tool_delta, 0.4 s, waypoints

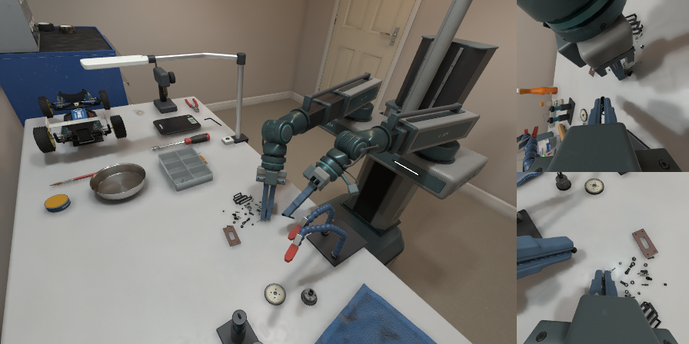R 66 522 484, -5 88 -47, -99 0 10, 4. L 121 469 450, -62 66 -42, 32 71 63, 4. Camera 1277, 5 61 79, 100 -9 0

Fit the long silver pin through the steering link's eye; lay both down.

R502501497500504500496 L500500501500500500496
